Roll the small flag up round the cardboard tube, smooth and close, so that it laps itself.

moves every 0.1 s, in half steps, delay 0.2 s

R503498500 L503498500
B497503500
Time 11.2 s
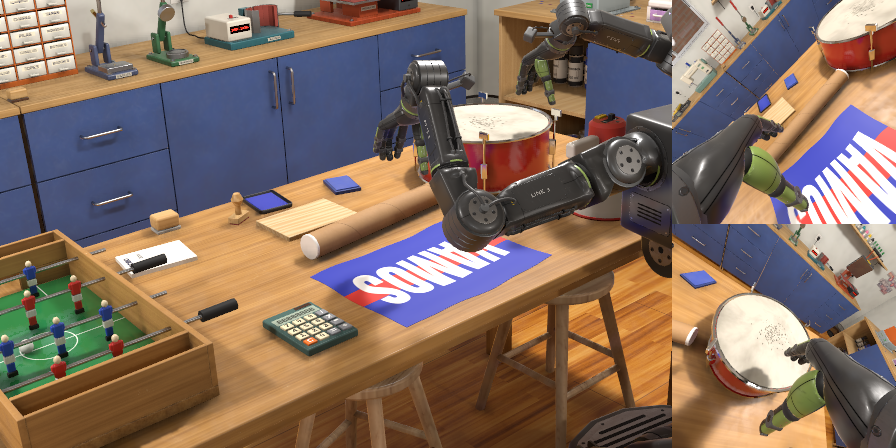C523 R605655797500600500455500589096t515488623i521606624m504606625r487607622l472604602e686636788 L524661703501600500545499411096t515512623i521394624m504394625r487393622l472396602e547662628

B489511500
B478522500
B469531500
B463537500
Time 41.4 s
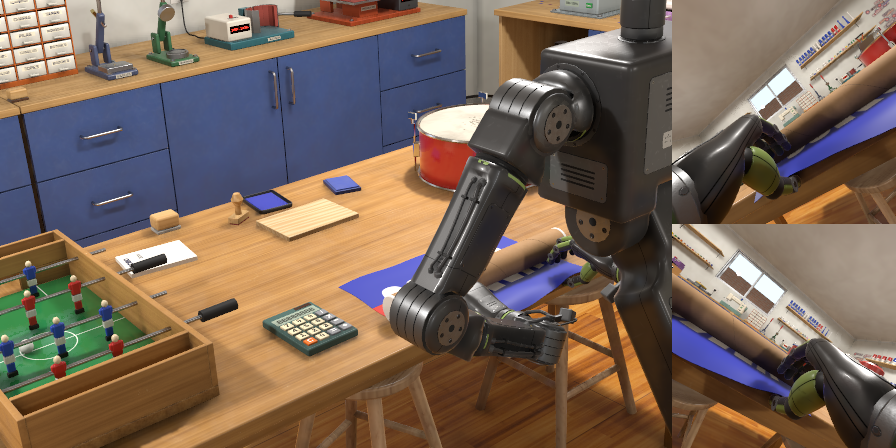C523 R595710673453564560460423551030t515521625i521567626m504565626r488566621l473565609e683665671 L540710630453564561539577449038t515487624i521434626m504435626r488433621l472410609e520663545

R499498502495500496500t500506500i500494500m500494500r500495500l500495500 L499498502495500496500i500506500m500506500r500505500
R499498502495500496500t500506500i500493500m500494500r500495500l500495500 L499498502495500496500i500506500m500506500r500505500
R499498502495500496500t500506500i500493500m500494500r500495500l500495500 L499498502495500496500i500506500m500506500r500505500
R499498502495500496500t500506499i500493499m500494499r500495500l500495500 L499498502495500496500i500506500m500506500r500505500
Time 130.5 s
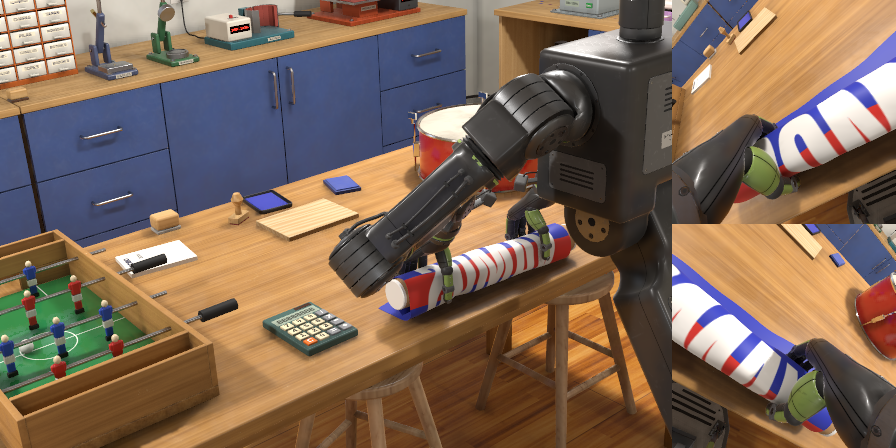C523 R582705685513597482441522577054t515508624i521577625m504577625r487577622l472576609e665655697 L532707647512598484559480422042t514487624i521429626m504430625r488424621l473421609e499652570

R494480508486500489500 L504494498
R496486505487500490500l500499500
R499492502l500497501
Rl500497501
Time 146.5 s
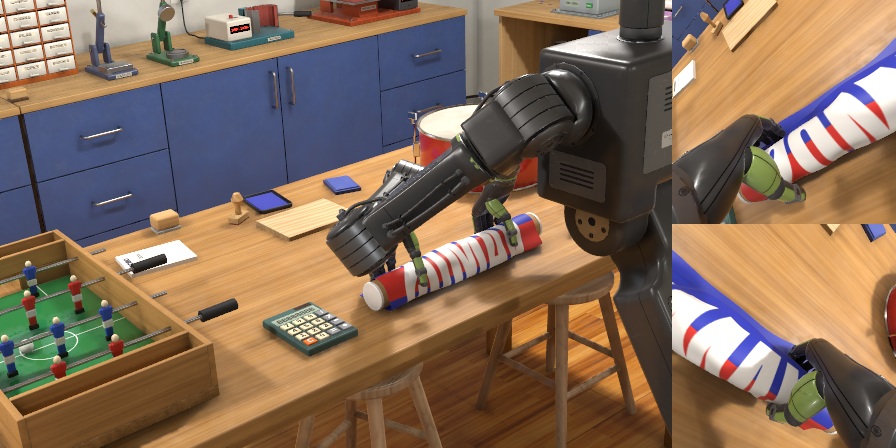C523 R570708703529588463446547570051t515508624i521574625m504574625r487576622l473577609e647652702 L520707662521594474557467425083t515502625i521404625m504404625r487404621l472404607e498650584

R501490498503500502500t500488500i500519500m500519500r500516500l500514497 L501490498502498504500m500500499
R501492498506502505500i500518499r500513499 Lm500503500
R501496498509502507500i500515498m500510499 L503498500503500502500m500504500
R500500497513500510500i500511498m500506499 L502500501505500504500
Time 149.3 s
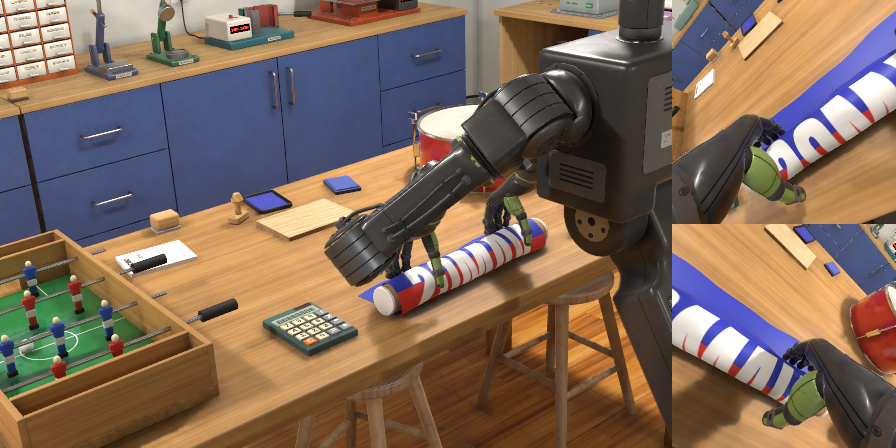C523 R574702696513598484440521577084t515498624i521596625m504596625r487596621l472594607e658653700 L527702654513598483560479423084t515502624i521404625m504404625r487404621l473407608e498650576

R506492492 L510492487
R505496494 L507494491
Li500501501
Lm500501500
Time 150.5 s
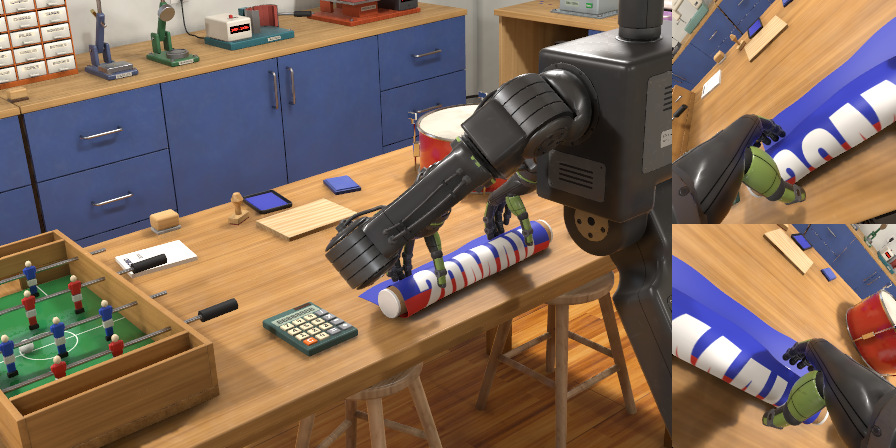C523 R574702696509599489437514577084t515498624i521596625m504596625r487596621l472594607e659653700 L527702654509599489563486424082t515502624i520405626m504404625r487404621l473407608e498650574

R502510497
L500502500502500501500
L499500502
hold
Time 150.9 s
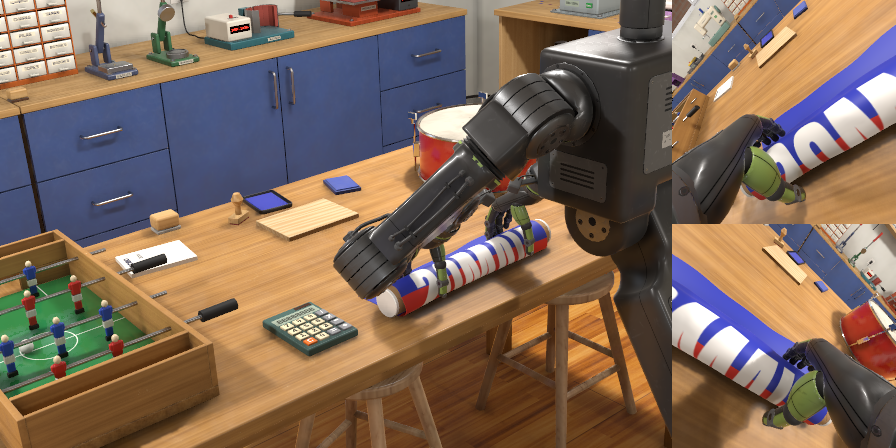C523 R574705696502600497435504576084t515498624i521596625m504596625r487596621l472594607e664654698 L528705654502600497565496424083t515502624i521404625m504404625r487404621l473407608e501653571

Rt500507500i500493500m500493500r500494500l500491502 Lt500494500i500508500m500506500r500507500l499506502
R502502501495500496500t500513500i500487500m500487500r500488500l500483502 L498500499496500495500t500488500i500514500m500512500r500513500l499513502
R501506506489498491500t500512500i500487500m500488500r500488500l500490502 L494504501490500490500t500488500i500513500m500512500r500513500l499512501
R498506509486498489500t500512500i500487500m500488500r500488500l500494500 L490506503487500487500t500489500i500513500m500512500r500512500l500507499
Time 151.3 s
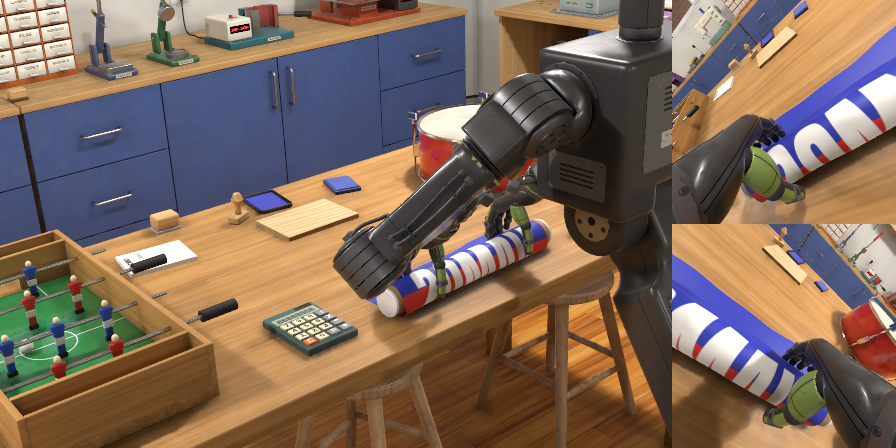C523 R574705696503600497435504576075t515502624i521592625m504592625r487592621l472588608e664654698 L527706654503600497565496424075t515499624i521409625m504408625r487408621l473412609e501653571

R498506509486500489500t500511500i500495500m500489500r500490500l500497500 L493506502487500487500t500489500i500506500m500510500r500505500l500501499e491488515
R501504506489500491500t500499500i500495500m500495500r500495500 L494504501489500491500t499501500i500505500m500505500r500505500l500502500
R503504502493500492500i500495500m499500500r500495500 L496504499492500494500i500505500m500505500r500505500
R504504501496502495500t499500500i500495500m500501500r500495500 L498502499495500496500t499500500m500500499
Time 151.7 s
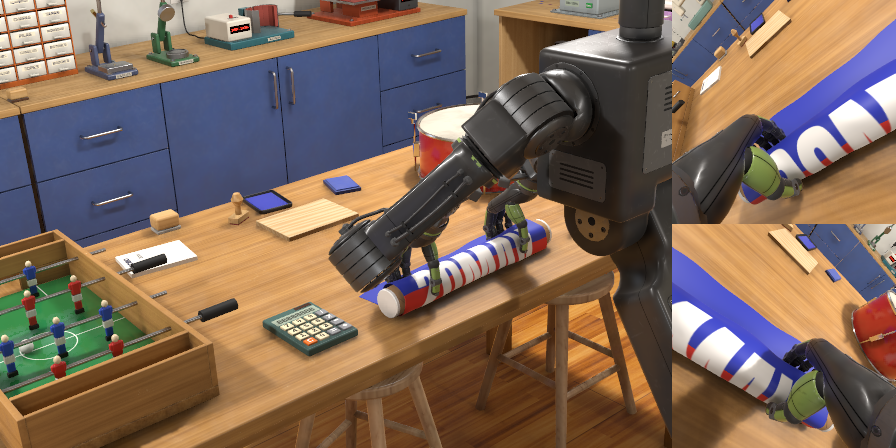C523 R574706697510599487436517575057t515508625i521581625m504580625r487580622l473578609e661653699 L526707655512599488564483425056t516492625i521420625m504420626r487420621l473421609e499652574

Ri500495500 Lt500494500i500501500m500501500r500505500l500502500
Rt500506500i500499500m500498500l500499500 Lt500488500i500503500m500502500l500502500
Rt500511500i500497500m500497500r500497500 Lt500485499i500504499
Rt500515499i500495499m500496499 Lt500485499i500505499m500503499r500502500
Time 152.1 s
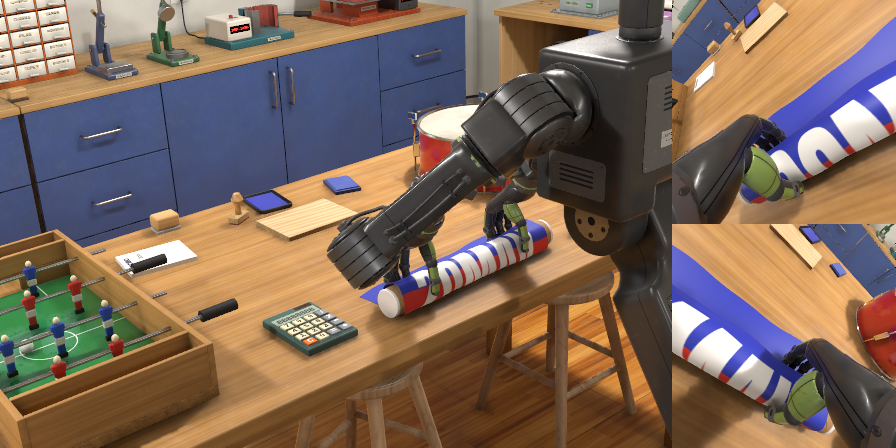C523 R574707698513598484436520574060t516505624i521578625m504581625r487577622l473577609e659653700 L526707655514598485564479426057t516494624i521423625m504422625r487423622l473423609e499651575

R504502498500500500500t500515499l500499500 Lt500485499l500502500
Rt500515499i500494499m500497499r500498499l500498500 Lm500504499
Rm500497500 Lr500502499
R503500500t500515500 Lt500485500i499506500l499500500
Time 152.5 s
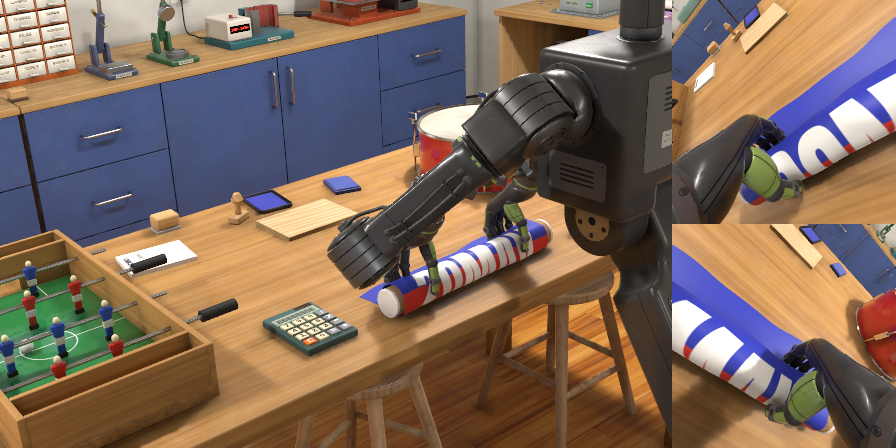C523 R574707697513598484436521574057t516507624i521578625m504579625r487578622l473576609e659653700 L526707655514598485563479425056t516493624i521423625m504422625r487422622l473424609e499651575

Rt499513500r500499500 Lt500487500i500504500m500503500
Rt499511500i499495500 Lt500489500i500503500r500501500
R503502500t499509500i499496500m500498500l500499500 L500500497t500490500m500502500
Rt499508500 Lt500492500i500502500l501500500
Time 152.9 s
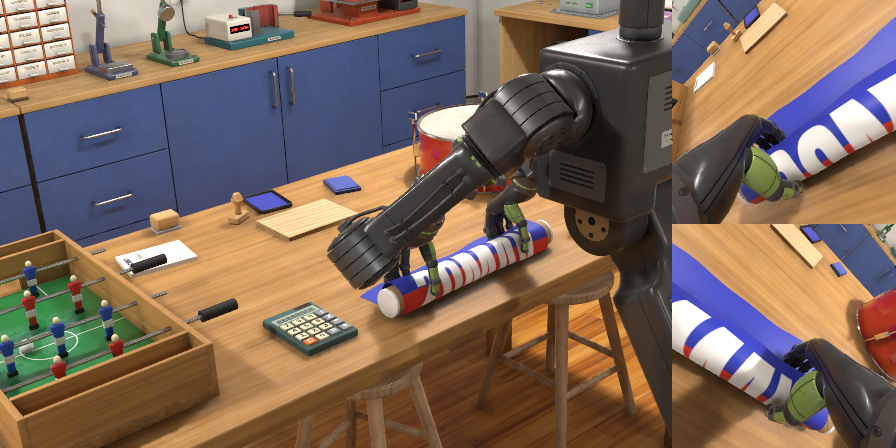C523 R574707697513598484436521574057t516507624i521578625m504578625r487578622l473575609e659653700 L526707655514598485563480425056t515494624i521423625m504422625r487422621l472424609e499651575

Ri500497500 Lt500494500i500501500r500501500
Rt499507500r500499500
Rm500499500 Ll500499500
R503502500 L501500498
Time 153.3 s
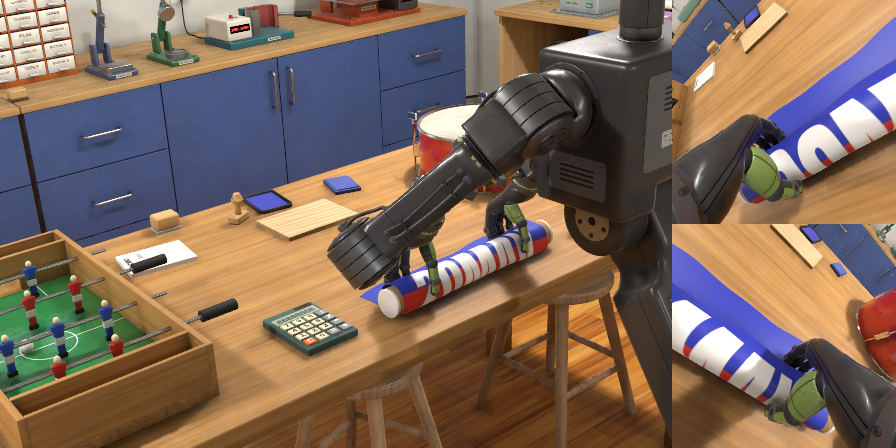C523 R574707697513598484436520574057t516506624i521578625m504578625r487578622l472575609e659653700 L526707655514598485563479425056t516494624i521423625m504422625r487422622l473423609e499651575

hold
Rt499506500
Ll500499500
hold
R503502500i500498500 L500500500
R503504500 Ll499499500
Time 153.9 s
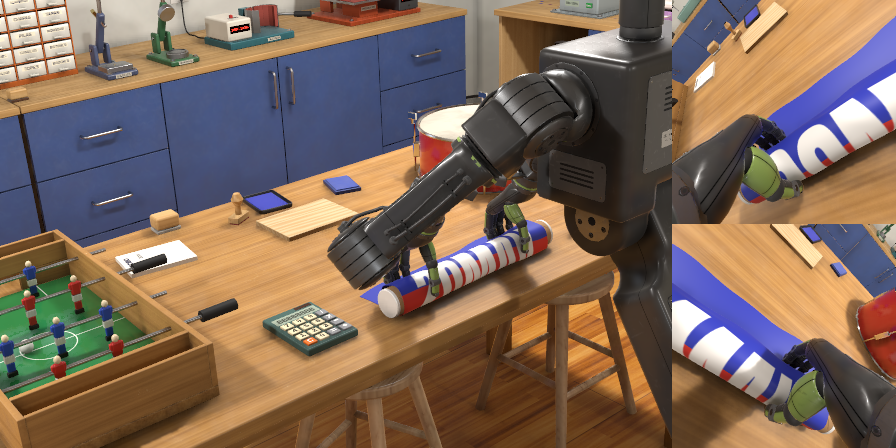C523 R574707697513598484436520574057t516506624i521578625m504578625r487578622l473575609e659653700 L526707655514598485564479426056t516494624i521423625m504422625r487422622l473422609e499651575

L501502498
R503504500
R503504500
R503504500 L501502498
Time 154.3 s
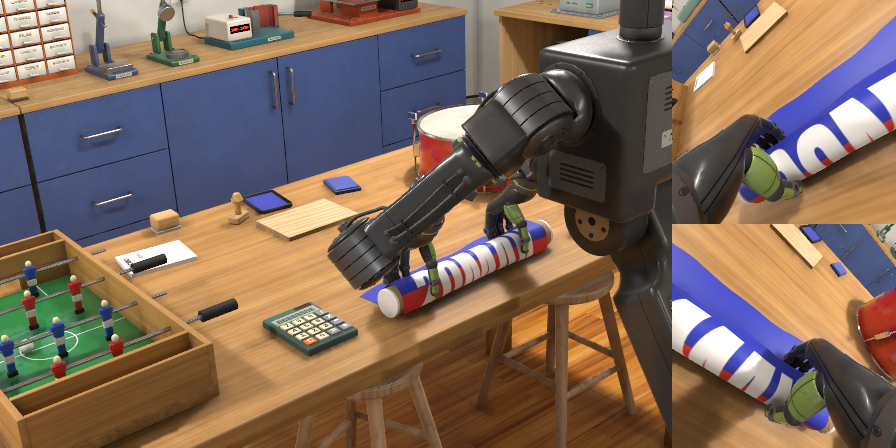C523 R574707698513598484436520574057t516506624i521578626m504578625r487578622l473575609e659653700 L526708655514598485564479426056t515493624i521423625m504422625r487422622l472421609e499651575

R503504500
hold
hold
hold
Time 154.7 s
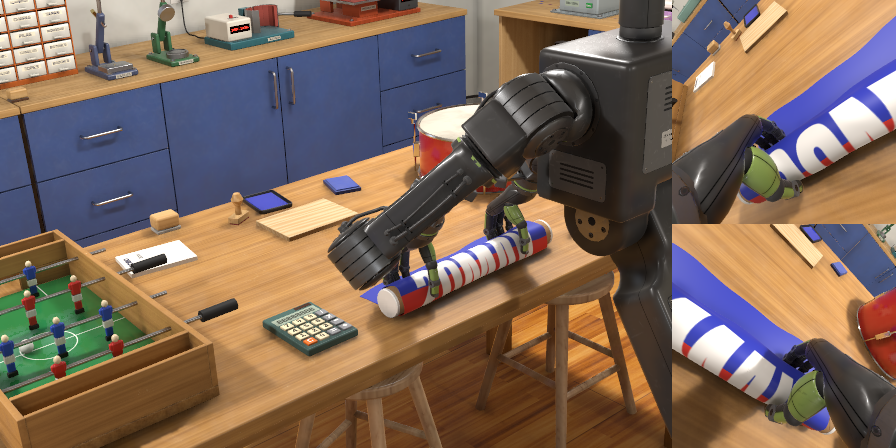C523 R574708698513598484436520574057t516506624i521578626m504578625r487578622l473575609e659653700 L525708655514598485564480426056t515493624i521423625m504422625r487422622l472421609e499651575

hold
Rt500508500i500497500m500499500 Lt500493500i499502500
Rt500512500i500495500m500497500 L501498498t500488499i499505499m500503499
R503494500498500499500t500515499i500493499m500497499r500498500 L501492498498500499500t500485499i500506499m500504499
R503486500495500496500t500515499m500497499 L500484500495500496500
R499480502492500491500t500515499m500496499l500498500 L498478503492500494500
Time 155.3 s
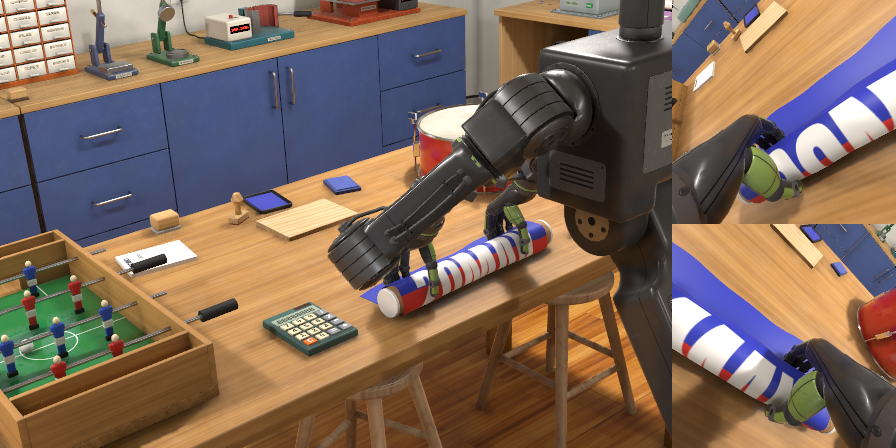C523 R574708698513598484436520574056t516507624i521578626m504578625r487578622l473575609e660653700 L526708655514598485563479426056t515493624i521423625m504422625r487422622l472421609e499651575

R496478505489500489500 L498478503489500489500m500505499
R496484505482500484500e468484518 L496482505481498482500i499507499
R495488506478500480500 L495488506475498480500
R497492508476500479500l500499500 L495492506476500479500
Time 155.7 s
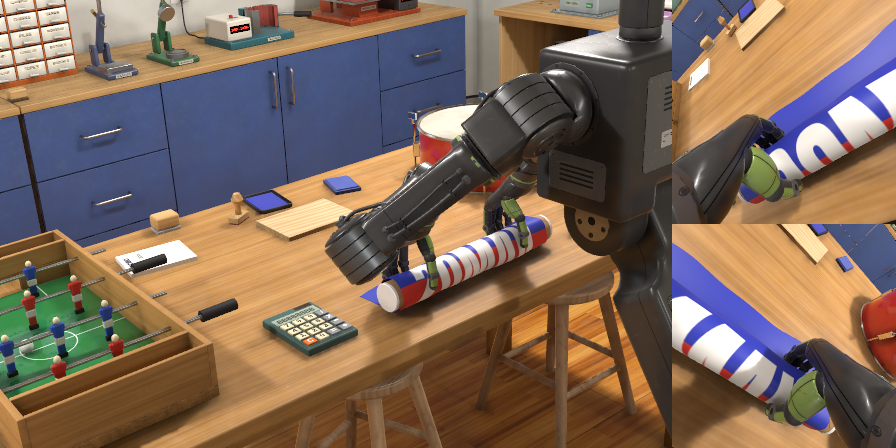C523 R574705698518596478437529572055t516508624i521578625m504578625r487578622l472576609e657652702 L525704655519596479562472427055t515492624i521422625m504421625r487421622l472421609e498650577

R496496505479500481500 L495496506479500481500
R499496504487502490500 L496496502487500490500
R503498502i499493499 L497496498
Lt501486499r500502500
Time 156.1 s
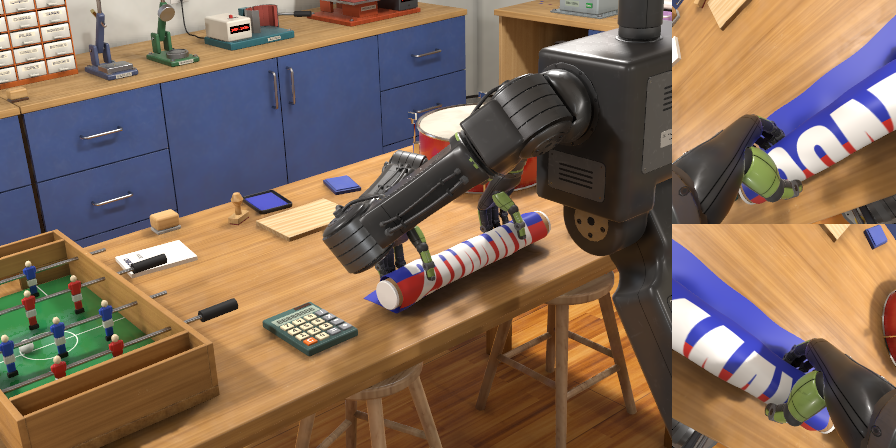C523 R573703699532587462443550566056t516507624i521578625m504578625r487578622l473576609e649649704 L525703656532587463556450434056t515493624i521422625m504421625r487421622l472421609e497648584

R506498502501500498500 L496498495
Lm500505499
Lt500488499i500508499m500506499r500502500
Lt500494500i500506500m500504500
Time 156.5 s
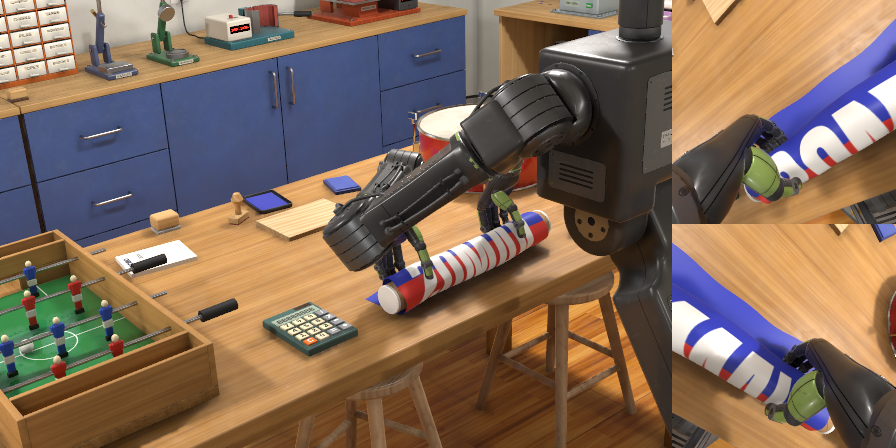C523 R574703699533586460444552565056t516508624i521578625m504578625r487578622l473576609e648649705 L524702656534586461555449435050t516488624i521423625m504423625r487423622l472421609e497648585

Lm500504500
L502500497r500501500
Lt500492499
Li500505499m500504499r500501500
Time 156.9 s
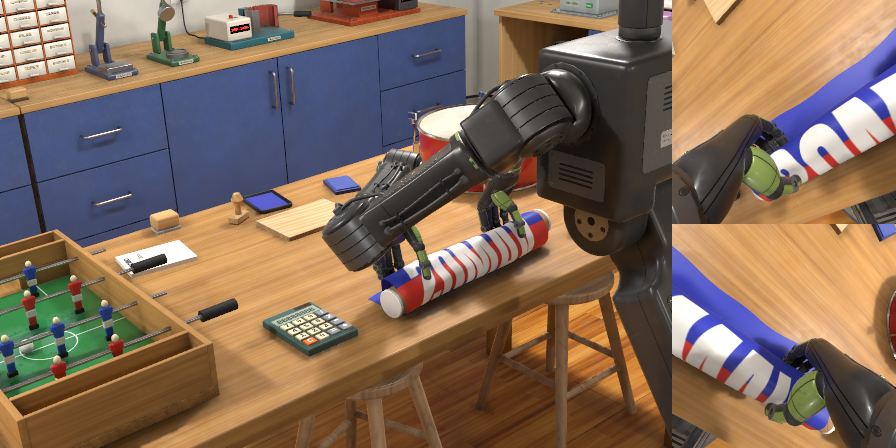C523 R574703699534585460444552565056t516507624i521578625m504578625r487578622l473576609e648649705 L524702656533586461556449435047t516487624i521425625m504425625r487425622l472421609e497648585

Lr500501500
hold
Lr500501500
Lm500503500
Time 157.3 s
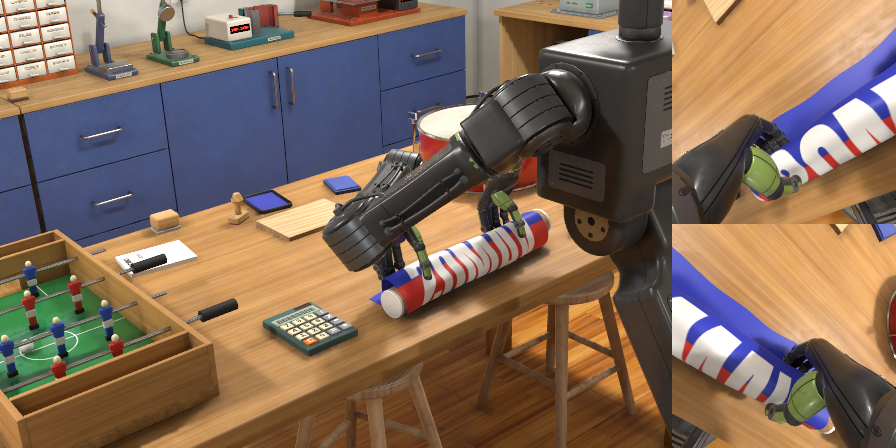C523 R574703699533586460444552565056t516507624i521578625m504578625r487578622l473576609e648649705 L524703656533586461556449435046t516487624i521426625m504426625r487426622l472421609e497648585

Lr500501500
Lr500501500
hold
Lt500490499i500505499m500503499r500501500
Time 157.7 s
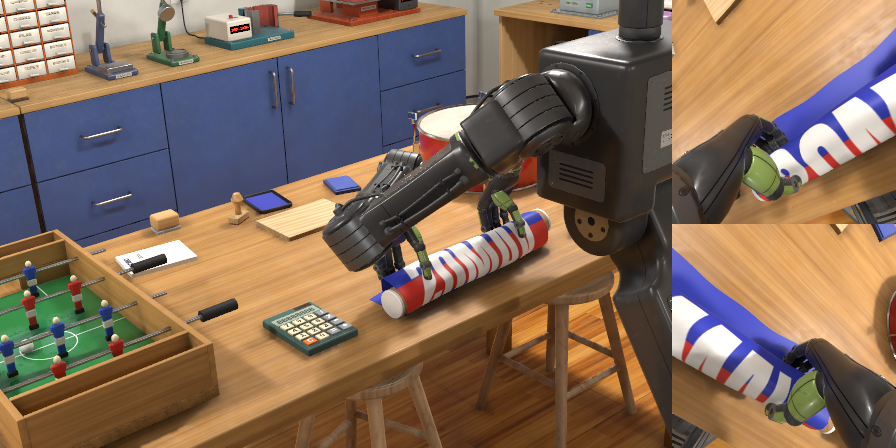C523 R574703699533586460444552565056t516507624i521578625m504578625r487578622l473576609e648649705 L524703655533586461556449435046t516487624i521426625m504426625r487427622l472421609e497648584

Lr500501500
Lt499491500
Li500504500r500501500
hold
Lr500501500
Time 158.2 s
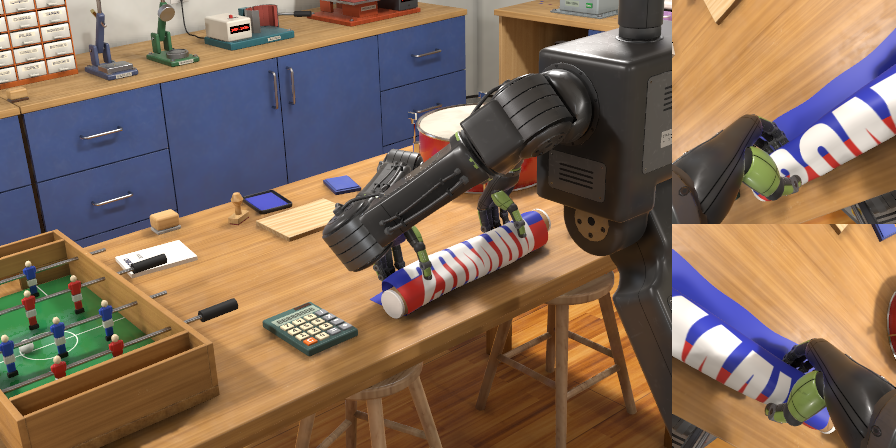C523 R574703699534586460444552565056t516507624i521578625m504578625r487578622l473576609e648649705 L524703655533586461556449435046t516487624i521427625m504427625r487428622l472421609e497648585

Lt500490499i500505499r500501500
Lt500489499i500506499m500504500
Lt500488498r500501500
R502498497 Lt500491499i499504499m500503499
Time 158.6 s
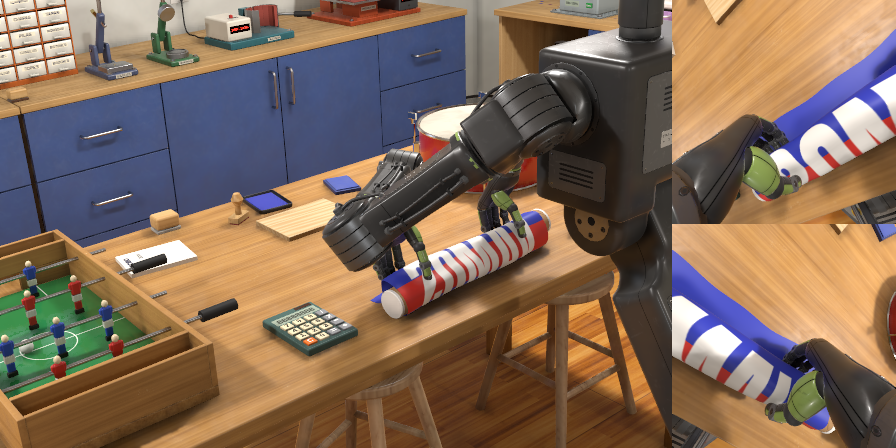C523 R574703699533586460444552565056t516507624i521578625m504578625r487578622l473576609e648649705 L524702656533586461556449435045t516487625i521427625m504427625r487429622l472421609e497648585

R506498492 Lt500490499i499505499m500503499
R509500489 L502500497r500501500
R511502486500502500500 L504502495500502500500
R511504486 L504502495
R510504487500502500500 L504502495500502500500
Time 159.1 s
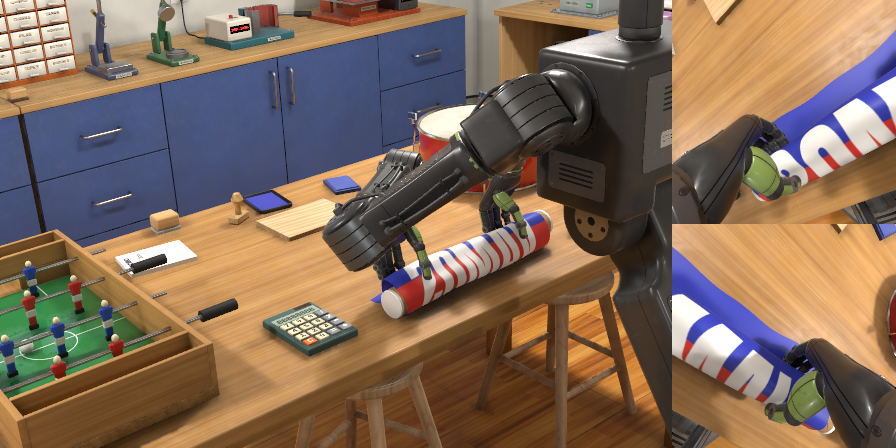C523 R575703698533586460445552565056t516508624i521578625m504578625r487578622l473576609e649649704 L524702656533586461556449435045t515487624i521428625m504427625r487430622l472421609e497648584

R509504489
R509506489500502500500 L504504495500502500500
R506508492
R505508494
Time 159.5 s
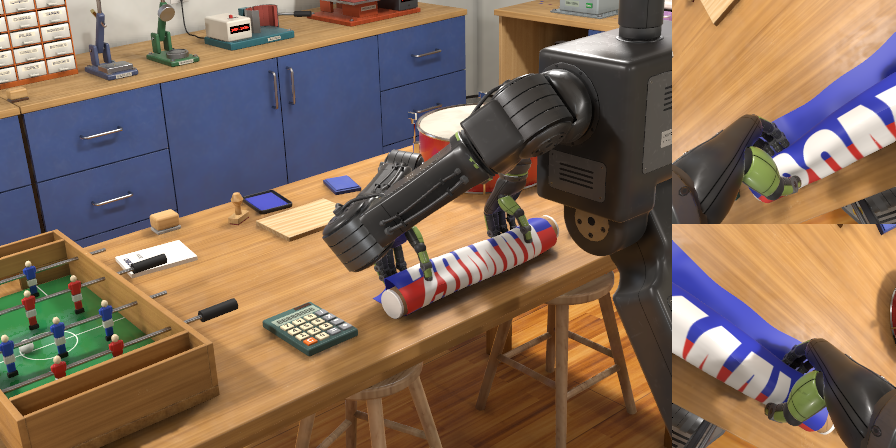C523 R577705696533586460445552566056t517508624i521578625m504578625r487578622l472575609e651650703 L524703655533586460555449434044t515488624i521429625m504428625r487430622l472421609e497648584

R504506495500502500500l500499500 L500502497500502500500
R502506497
R502506497 L500502497r500501500
Li500503500
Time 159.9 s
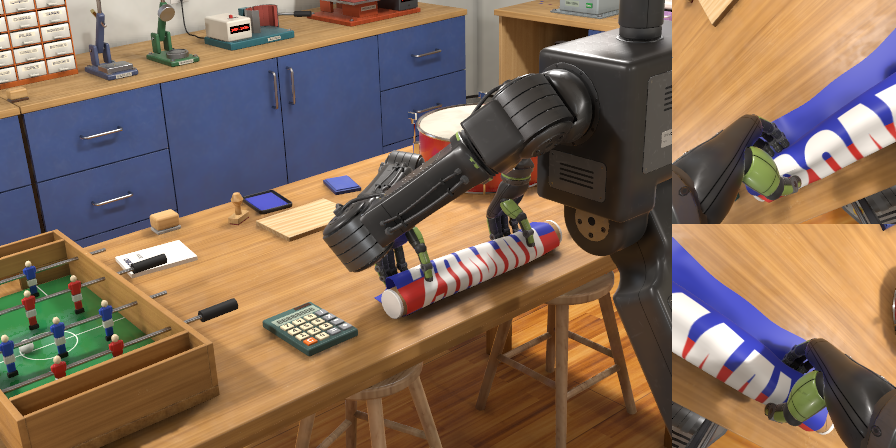C523 R578706695532586460446551567055t516508624i521578625m504578625r487577622l472575609e652651703 L524703655532586460554449433044t515488624i521429625m504428625r487430622l472421609e497648584

Lr500501500
Rr501498500
hold
Lr500501500
